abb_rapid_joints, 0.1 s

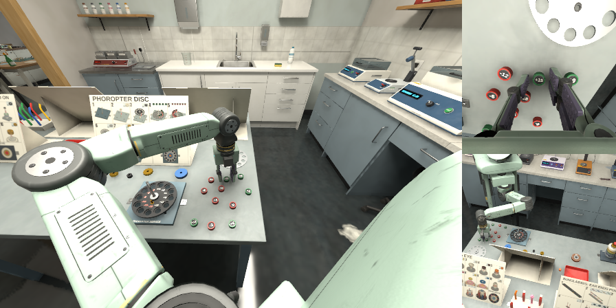R joints -21 107 86 113 73 87 -71, 580 -268 24, 0 0 -100, -36 -93 0, 38. Torso joints 613. Base. Head -34 40. Camera 226 -48 493, 63 -43 -64, -56 -83 0
MoveAbsJ [-21.4,107.1,86.2,113.3,72.8,86.8,-71.0], vmax, fine, tool0;
g_MoveTo 37.6;
Set_torso [613.4];
Set_base [0.0,0.0,0.0];
Set_head [-34.4,40.1];

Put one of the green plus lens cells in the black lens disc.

g_MoveTo 0.0;
Set_base [0.0,0.3,0.0];
